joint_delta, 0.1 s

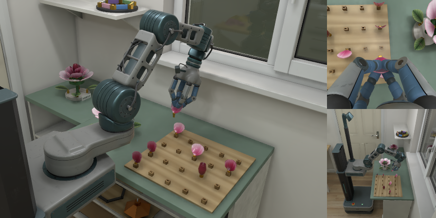R joints 15 -6 33 84 -26 84 -26, 561 -53 192, -37 10 -92, 71 68 -21, 3, tips 0 -9 157, 10 0 158, 0 13 157, -14 0 157. Torso joints 578. Base. Camera -416 -664 771, 73 51 -47, 59 -81 4

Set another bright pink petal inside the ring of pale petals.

R405571444563425494596497t500522485i469500476m500470480r530499480 B500500500
